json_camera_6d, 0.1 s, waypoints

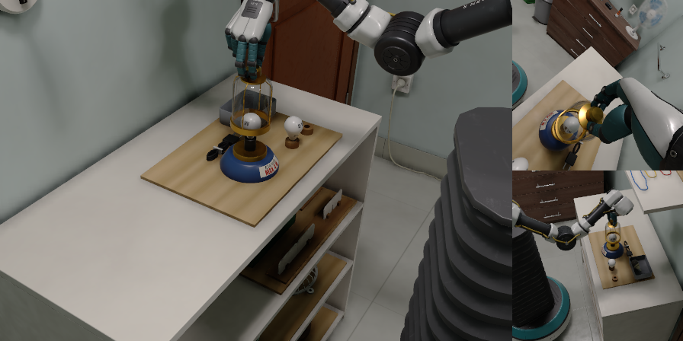R -5 -208 1235, -3 81 58, -42 52 -75, 24, tips 15 27 124, 24 66 126, 6 66 125, -10 43 56, -22 42 51. Base. Camera 803, 3 -81 -58
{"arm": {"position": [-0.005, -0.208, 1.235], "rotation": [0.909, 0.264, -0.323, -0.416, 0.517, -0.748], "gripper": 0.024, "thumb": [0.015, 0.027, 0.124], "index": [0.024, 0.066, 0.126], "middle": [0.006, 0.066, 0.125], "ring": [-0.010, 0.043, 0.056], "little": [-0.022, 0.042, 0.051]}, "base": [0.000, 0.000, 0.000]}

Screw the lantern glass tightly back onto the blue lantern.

{"arm": {"position": [-0.007, -0.173, 1.261], "rotation": [0.959, 0.189, -0.210, -0.281, 0.555, -0.783], "gripper": 0.009, "thumb": [0.018, 0.053, 0.114], "index": [0.021, 0.050, 0.120], "middle": [0.005, 0.054, 0.120], "ring": [-0.011, 0.043, 0.055], "little": [-0.021, 0.042, 0.051]}, "base": [0.000, 0.000, 0.000]}
